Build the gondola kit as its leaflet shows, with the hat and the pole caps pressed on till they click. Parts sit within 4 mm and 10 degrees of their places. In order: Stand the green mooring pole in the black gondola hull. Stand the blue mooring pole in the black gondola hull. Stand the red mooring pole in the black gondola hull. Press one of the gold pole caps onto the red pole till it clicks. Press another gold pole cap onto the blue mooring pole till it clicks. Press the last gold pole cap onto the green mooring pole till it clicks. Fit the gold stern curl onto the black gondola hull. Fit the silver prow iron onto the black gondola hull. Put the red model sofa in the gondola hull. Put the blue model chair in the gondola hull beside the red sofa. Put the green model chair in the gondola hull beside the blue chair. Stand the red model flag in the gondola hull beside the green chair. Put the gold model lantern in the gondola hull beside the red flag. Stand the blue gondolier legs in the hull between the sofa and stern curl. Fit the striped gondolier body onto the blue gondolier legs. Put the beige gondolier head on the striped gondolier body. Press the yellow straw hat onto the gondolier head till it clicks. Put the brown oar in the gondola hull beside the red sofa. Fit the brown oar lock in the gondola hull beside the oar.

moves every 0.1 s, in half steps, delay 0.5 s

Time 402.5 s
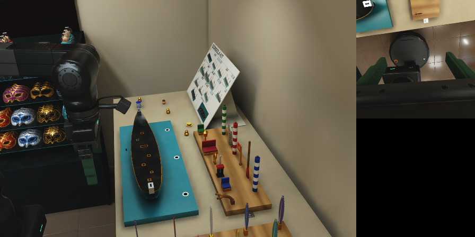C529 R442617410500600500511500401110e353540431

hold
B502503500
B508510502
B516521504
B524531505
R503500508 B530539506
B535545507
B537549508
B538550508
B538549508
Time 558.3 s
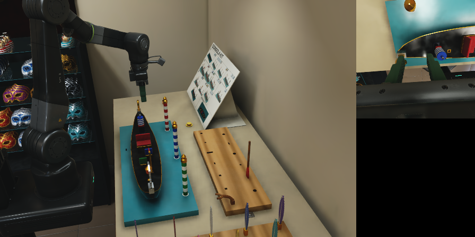C529 R455652569500600499517499401040e398545514

R519540596
R518540598
R518542598
R519542596
R519540596
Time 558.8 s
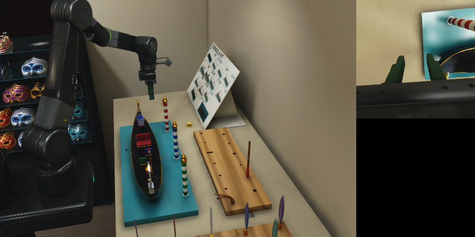C529 R460664596500600499517499401040e408557537

R518540594
R515542583
R511542565
R505536537
R501530512
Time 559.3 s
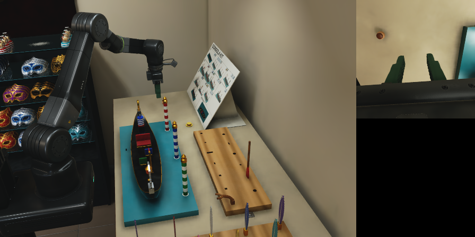C529 R466675623500600499516499401040e415575558

R500516500
hold
hold
hold
hold
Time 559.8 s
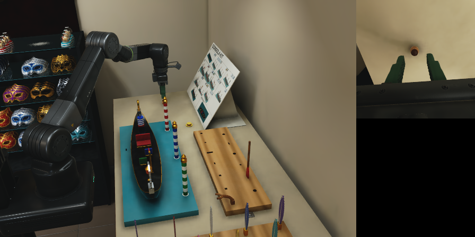C529 R469687643500600499517499401040e419595573

hold
R497496496
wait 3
R499516497
R501532498
R501536498
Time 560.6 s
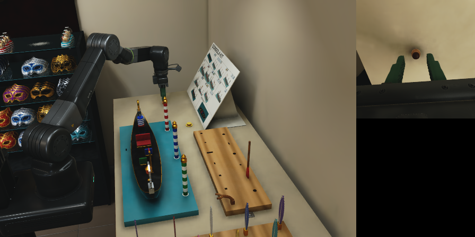C529 R470689643500600500517500401040e420596573

R501526498
R497514496
R497504496
hold
R498498499502500501460
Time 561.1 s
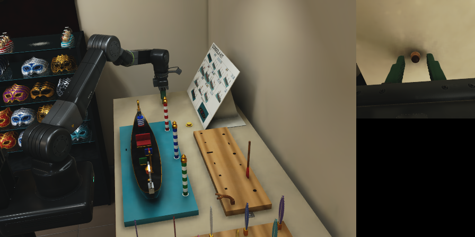C529 R470694643500600500517500401040e420598574

hold
hold
hold
hold
hold
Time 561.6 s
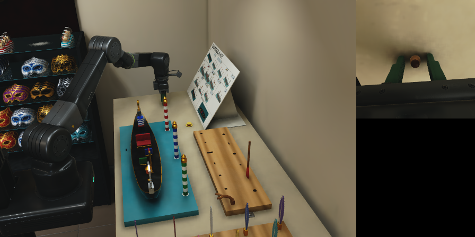C529 R470697643500600500517500401040e420599575

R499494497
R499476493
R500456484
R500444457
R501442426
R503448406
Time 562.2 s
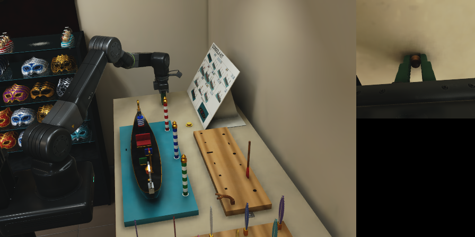C529 R470697643500600500517500401018e421599575

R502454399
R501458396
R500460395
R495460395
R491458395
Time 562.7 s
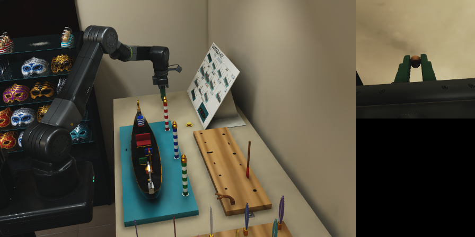C529 R470685632500600501517501401019e420587567

R485458397
R480460398
R474460400
R469458402
R464458403
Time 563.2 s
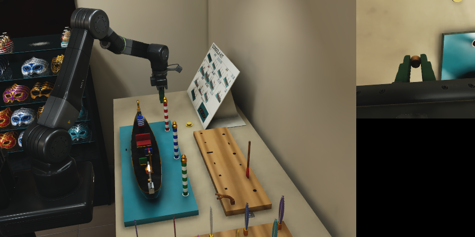C529 R470674604500600501517501401018e417567549

R459460403
R458462405
R457462407
R461470413
R467484426
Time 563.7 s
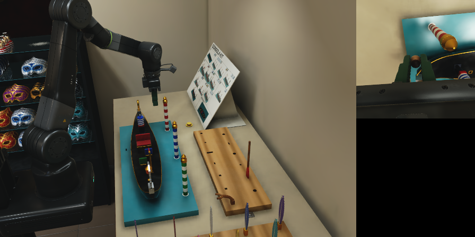C529 R463664577500600501517501401018e409552528

R481506456
R492520485
R499518497
hold
hold
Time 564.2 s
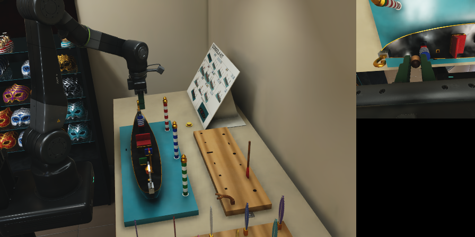C529 R452655553500600501517501401018e395543506

hold
R500500500
hold
R501502503
hold
hold
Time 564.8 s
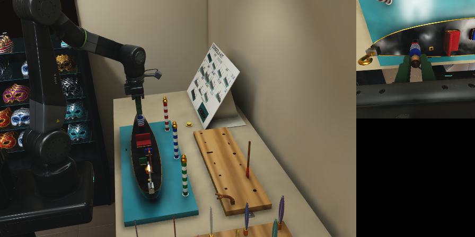C529 R451658549500600500517500401018e393542503

hold
R499502497
R499506497
R499508497
R499508497
R498508499
R498508499
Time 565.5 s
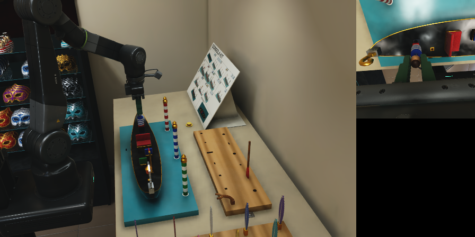C529 R451658550500600500517500401018e394542504

R500508500
R501508498
R499508497
R499508497
R500506500
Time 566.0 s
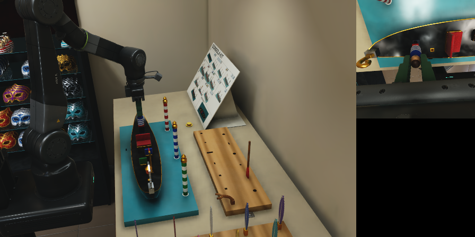C529 R451660550500600500517501401018e395543505

hold
hold
R499500497500500500517
hold
R500500500
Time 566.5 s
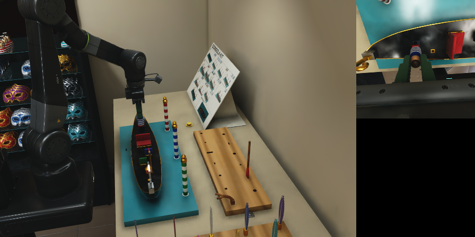C529 R451662549500600500517500401018e396543506

hold
R500498500
R499480497
R501462498
R517456498
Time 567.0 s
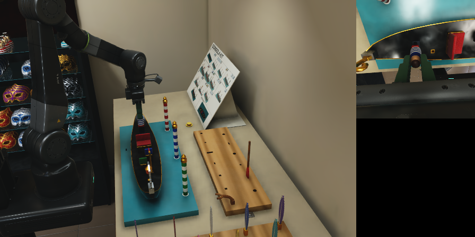C529 R451663549500600500517500401021e396543507

R537464499
R565488501
R588518502
R597536505
R597540509
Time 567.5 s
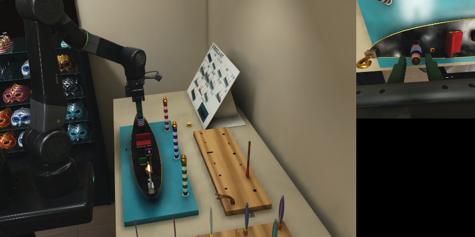C529 R451659550500600500517500401035e394543504

R592544520
R585546532499500497503
R573546551
R560546566
R546544579
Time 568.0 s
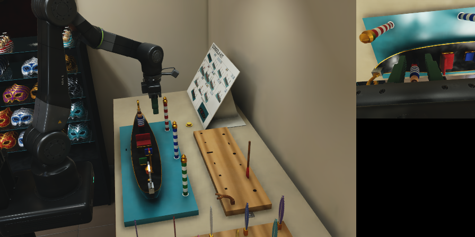C529 R469658550499600500517500401035e405546511

R535542587
R527544589
R522548585
R518552569
R513554548
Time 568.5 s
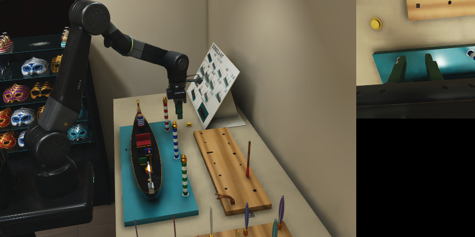C529 R491671561499600499517500401035e425558526

R507546524
R501534507
R498516499
hold
hold
